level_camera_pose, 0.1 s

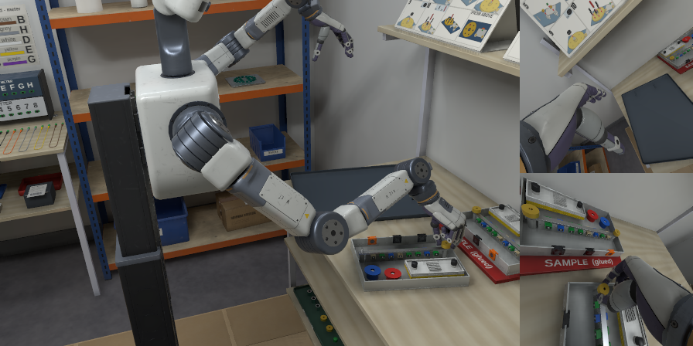R 455 763 1075, -1 100 1, 88 1 -48, 10, tips 16 30 124, 16 64 126, 7 45 70, -10 42 62, -22 41 56. L 209 350 1526, 0 100 0, -97 0 -23, 96, tips 15 12 123, 21 -106 124, 4 -106 125, -13 -107 122, -28 -104 102. Base. Camera 814, -3 44 90, 100 6 0
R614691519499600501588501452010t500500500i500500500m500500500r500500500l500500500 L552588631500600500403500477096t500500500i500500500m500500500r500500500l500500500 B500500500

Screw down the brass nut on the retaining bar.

R614691519499600501587501452015t502496500i499504500m500500499
